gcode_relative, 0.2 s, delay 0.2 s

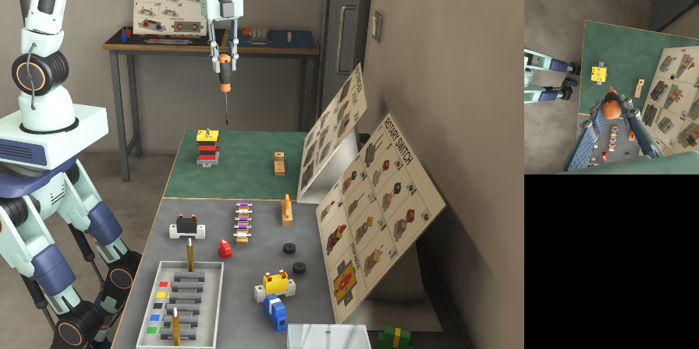R 454 196 305, 2 5 -100, 77 64 5, 31. Base. Camera 956 -1118 681, -25 86 -45, 96 30 2

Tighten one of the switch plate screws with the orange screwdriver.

G91 G1 X-9.6 Y6.5 Z-4.8 A-0.8 B0.1 C5.5 S22.0
